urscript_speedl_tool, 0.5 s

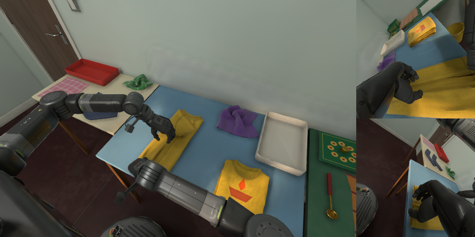R -182 655 270, -1 100 1, -67 -2 75, 31, tips 15 24 124, 21 70 126, 4 70 126, -13 71 122, -28 72 110. L -103 639 446, -3 100 2, -98 -3 22, 31, tips 15 -24 125, 21 -70 126, 4 -70 125, -12 -70 122, -27 -72 110. Base. Camera 725, -4 74 67, 100 5 0

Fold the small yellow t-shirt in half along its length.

speedl(in_tool([-0.071, -0.017, -0.002, -0.01, -0.01, 0.49]), a=5) # right
rq_move(173) # right
set_thumb([0.000, 0.000, 0.000]) # right
set_index([0.000, 0.000, 0.000]) # right
set_middle([0.000, 0.000, 0.000]) # right
set_ring([0.000, 0.000, 0.000]) # right
set_little([0.000, 0.000, 0.000]) # right
speedl(in_tool([0.056, 0.103, 0.005, 0.08, 0.01, -0.56]), a=5) # left
rq_move(172) # left
set_thumb([0.000, 0.000, 0.000]) # left
set_index([0.000, 0.000, 0.000]) # left
set_middle([0.000, 0.000, 0.000]) # left
set_ring([0.000, 0.000, 0.000]) # left
set_little([0.000, 0.000, 0.000]) # left
set_base([0.000, 0.000, 0.000])
